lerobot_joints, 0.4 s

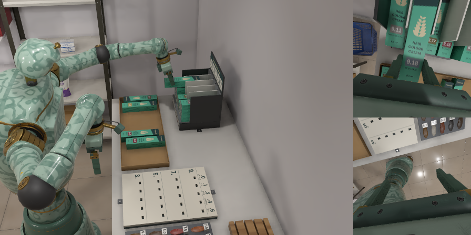R joints 137 69 -94 133 -105 132 -161, 302 -280 306, 0 0 -100, 0 -100 0, 110. L joints 88 50 -68 66 105 -101 45, 632 422 168, 31 0 -95, 1 -100 1, 44. Torso joints 332. Base. Camera 438 -1199 1140, 11 80 -60, 99 -13 1
{"right_j1.pos": 136.6, "right_j2.pos": 69.4, "right_j3.pos": -93.7, "right_j4.pos": 132.5, "right_j5.pos": -104.8, "right_j6.pos": 131.9, "right_j7.pos": -161.3, "right_grip.pos": 100, "left_j1.pos": 87.9, "left_j2.pos": 50.0, "left_j3.pos": -68.1, "left_j4.pos": 66.2, "left_j5.pos": 105.3, "left_j6.pos": -100.5, "left_j7.pos": 45.3, "left_grip.pos": 40, "t1.pos": 332.4, "forward.pos": 0.0, "left.pos": 0.0, "turn_left.pos": 0.0}

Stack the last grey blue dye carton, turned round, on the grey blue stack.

{"right_j1.pos": 136.6, "right_j2.pos": 69.4, "right_j3.pos": -93.7, "right_j4.pos": 132.5, "right_j5.pos": -104.8, "right_j6.pos": 131.9, "right_j7.pos": -161.3, "right_grip.pos": 100, "left_j1.pos": 87.4, "left_j2.pos": 49.6, "left_j3.pos": -68.2, "left_j4.pos": 65.9, "left_j5.pos": 104.2, "left_j6.pos": -99.5, "left_j7.pos": 45.1, "left_grip.pos": 31, "t1.pos": 332.4, "forward.pos": -0.1, "left.pos": 0.0, "turn_left.pos": 0.0}
